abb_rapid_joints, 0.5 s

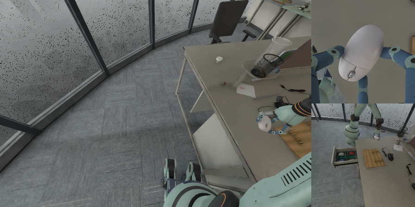R joints 43 25 95 11 53 66, 365 -348 310, 0 1 -100, -42 -91 -1, 64, tips 0 -43 147, 33 20 146, -34 19 146. Torso joints 146. Base. Head 9 57. Camera 53 221 845, 54 9 -84, 16 -99 0
MoveAbsJ [43.3,24.9,94.9,10.7,52.6,65.6], vmax, fine, tool0;
g_MoveTo 64.2;
Set_thumb [0.0,-42.8,146.9];
Set_index [32.9,19.6,145.9];
Set_middle [-34.0,19.4,146.3];
Set_torso [146.2];
Set_base [0.0,0.0,0.0];
Set_head [9.1,56.7];

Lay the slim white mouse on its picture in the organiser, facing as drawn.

MoveAbsJ [59.2,25.0,99.1,13.2,51.2,91.6], vmax, fine, tool0;
g_MoveTo 49.2;
Set_thumb [0.0,-27.1,143.4];
Set_index [28.8,9.6,143.9];
Set_middle [-25.8,5.9,142.4];
Set_base [-0.2,0.0,0.0];
